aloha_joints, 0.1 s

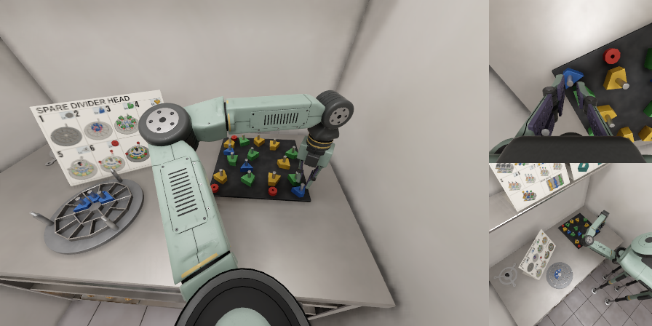R joints -31 110 80 114 68 91 -54, 597 -213 94, 0 0 -100, 51 86 0, 21. Torso joints 593. Base. Camera 239 -2 508, 73 -2 -68, -2 -100 0
[-0.538, 1.918, 1.389, 1.987, 1.185, 1.589, -0.946, 0.17, 0.593, 0.000, 0.000, 0.000]

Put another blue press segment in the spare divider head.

[-0.538, 1.904, 1.411, 2.000, 1.206, 1.571, -0.951, 0.17, 0.593, 0.000, 0.000, 0.000]
